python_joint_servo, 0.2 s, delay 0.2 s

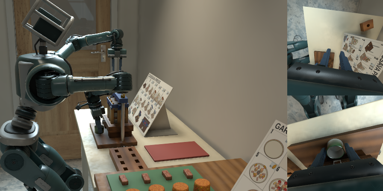R joints 94 10 -110 124 -107 76 -64, 290 0 46, 16 0 -99, -2 100 -1, 60. L joints 125 59 -105 96 -70 103 -59, 440 323 301, 0 0 -100, 99 -10 0, 30. Torso joints 301. Base. Camera 89 -1615 658, 25 93 -26, 97 -25 3
right.servo_j([1.633, 0.175, -1.928, 2.168, -1.868, 1.326, -1.116])
right.gripper.move(0.060)
left.servo_j([2.187, 1.024, -1.838, 1.676, -1.227, 1.803, -1.026])
left.gripper.move(0.030)
torso.move(0.301)
base.move(0.000, 0.000, 0.000)

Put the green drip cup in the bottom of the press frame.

right.servo_j([1.668, 0.181, -1.884, 2.193, -1.814, 1.351, -1.115])
right.gripper.move(0.066)
